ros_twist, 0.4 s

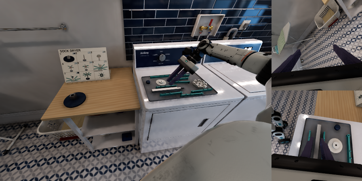R 469 -508 93, 22 51 -83, 92 -40 0, 27. L 383 538 209, 68 20 -71, -51 -56 -65, 128. Base. Camera 143 -44 482, 64 -39 -67, -52 -85 0

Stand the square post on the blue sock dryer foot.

right_twist: {linear: {x: 0.002, y: -0.005, z: -0.025}, angular: {x: 0.00, y: 0.00, z: 0.00}}
right_gripper: {position: 0.027}
left_twist: {linear: {x: 0.000, y: 0.000, z: 0.000}, angular: {x: 0.00, y: 0.00, z: 0.00}}
left_gripper: {position: 0.128}
cmd_vel: {linear: {x: 0.000, y: 0.000}, angular: {z: 0.000}}
